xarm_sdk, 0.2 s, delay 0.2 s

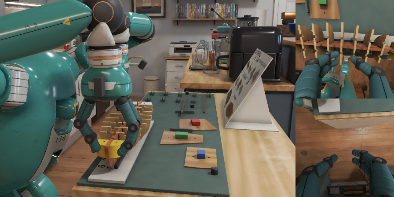R 435 -466 166, 2 1 -100, 100 0 2, 34, tips 0 -26 145, 12 25 146, -12 25 147. L 362 -92 151, 1 6 -100, 2 -100 -6, 28, tips 0 23 145, 12 -22 147, -12 -22 147. Base. Camera 596 -1004 384, -16 96 -23, 99 16 0
right.set_servo_cartesian([435.5, -466.2, 166.1, 179.0, -0.5, 90.1])
right.set_gripper_position(232)
right.move_thumb(0.0, -26.1, 145.0)
right.move_index(11.5, 25.5, 146.4)
right.move_middle(-11.5, 25.3, 147.0)
left.set_servo_cartesian([362.2, -92.3, 150.8, -176.5, -0.6, 1.1])
left.set_gripper_position(189)
left.move_thumb(0.0, 23.3, 145.5)
left.move_index(11.5, -21.8, 146.6)
left.move_middle(-11.5, -21.9, 146.8)
base.move(0.0, 0.0, 0.0)

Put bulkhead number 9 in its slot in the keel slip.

right.set_servo_cartesian([435.3, -466.3, 166.3, 179.0, -0.4, 90.1])
right.set_gripper_position(231)
right.move_thumb(0.0, -26.3, 145.0)
right.move_index(11.5, 26.1, 146.4)
right.move_middle(-11.5, 25.2, 147.1)
left.set_servo_cartesian([367.9, 7.8, 149.6, -176.7, -0.2, 1.9])
left.set_gripper_position(251)
left.move_thumb(0.0, 27.8, 145.5)
left.move_index(11.5, -27.1, 146.6)
left.move_middle(-11.5, -27.2, 146.8)
